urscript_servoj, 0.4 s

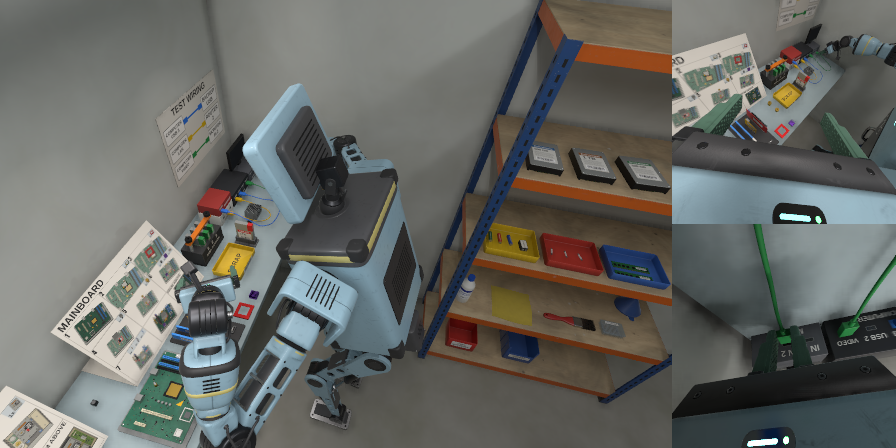R joints 91 62 -86 62 96 -35 -12, 643 -545 35, 61 8 -79, -13 99 0, 19. L joints 43 63 42 140 -64 89 11, 310 291 406, 56 -66 -50, -76 -65 2, 110. Torso joints 440. Base. Camera -142 709 1174, 21 -67 -72, -94 -35 5
servoj([1.5958, 1.0849, -1.4934, 1.0885, 1.6717, -0.6133, -0.2131]) # right
rq_move(212) # right
servoj([0.7428, 1.1045, 0.7354, 2.4517, -1.1105, 1.5502, 0.1909]) # left
rq_move(0) # left
set_torso([0.440])
set_base([0.000, 0.000, 0.0000])

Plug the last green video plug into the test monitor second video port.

servoj([1.5877, 1.0346, -1.4649, 1.0042, 1.7150, -0.6237, -0.2988]) # right
rq_move(255) # right
servoj([0.7426, 1.1068, 0.7287, 2.4500, -1.1140, 1.5461, 0.1888]) # left
